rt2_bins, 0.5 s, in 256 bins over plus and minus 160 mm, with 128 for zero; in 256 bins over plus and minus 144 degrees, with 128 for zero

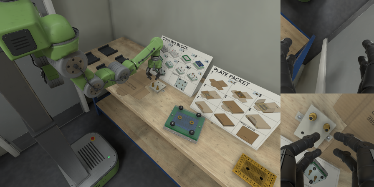R 609 -191 96, 0 0 -100, -63 77 1, 24, tips 19 -20 147, 18 20 147, -18 20 147, -18 -20 147. L 133 489 -9, 0 0 -100, -70 71 0, 126, tips 18 74 147, 18 -74 147, -18 -74 147, -18 74 147. Base. Camera -91 -759 832, 50 50 -71, 71 -70 0

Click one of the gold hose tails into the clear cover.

0 128 127 92 127 128 128 205 128 128 128 128 128 128 128 128 128 128 128 128 128 128 128 128 128 128 0 128 128 128 128 128 128 128 128 128 128 128 128 128 128 128
